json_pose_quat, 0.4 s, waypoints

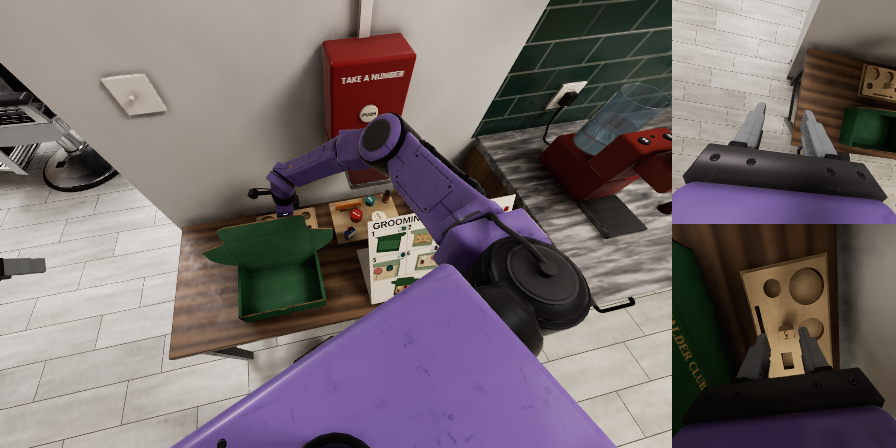R 582 -123 88, 6 16 -98, 94 -34 0, 42. L 571 385 366, 40 -14 -91, -34 -94 0, 50. Base. Head -32 60. Camera 107 -35 827, 43 -27 -86, -53 -85 0
{"right": {"position": [0.582, -0.123, 0.088], "rotation": [0.050, -0.814, -0.574, -0.072], "gripper": 0.042}, "left": {"position": [0.571, 0.385, 0.366], "rotation": [0.038, 0.962, -0.169, 0.213], "gripper": 0.050}, "base": [0.000, 0.000, 0.000], "head": [-0.558, 1.041]}

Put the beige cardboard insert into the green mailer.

{"right": {"position": [0.583, -0.124, 0.034], "rotation": [0.049, -0.817, -0.570, -0.072]}, "left": {"position": [0.572, 0.385, 0.366]}, "head": [-0.556, 1.040]}
